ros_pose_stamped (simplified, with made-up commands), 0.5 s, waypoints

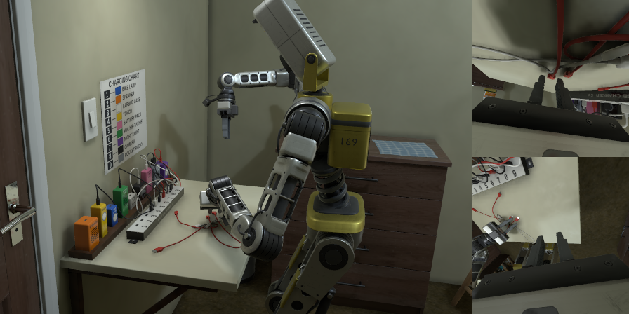R 377 -313 212, -10 34 -93, 0 -94 -35, 25. L 344 -29 25, 26 -70 -67, 94 35 0, 22. Base. Camera -22 1434 672, 19 -94 -29, -98 -21 3
right_pose: {position: {x: 0.3767, y: -0.3128, z: 0.2120}, orientation: {x: -0.983, y: -0.009, z: 0.049, w: 0.176}}
right_gripper: {position: 0.0248}
left_pose: {position: {x: 0.3442, y: -0.0293, z: 0.0248}, orientation: {x: 0.522, y: 0.750, z: -0.233, w: 0.333}}
left_gripper: {position: 0.0223}
base: {forward: 0.0000, left: 0.0000, turn_left: 0.000}

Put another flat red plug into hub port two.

right_pose: {position: {x: 0.3767, y: -0.3128, z: 0.2115}, orientation: {x: -0.983, y: -0.009, z: 0.049, w: 0.175}}
left_pose: {position: {x: 0.3468, y: -0.0355, z: 0.0151}, orientation: {x: 0.520, y: 0.751, z: -0.232, w: 0.333}}
left_gripper: {position: 0.0003}
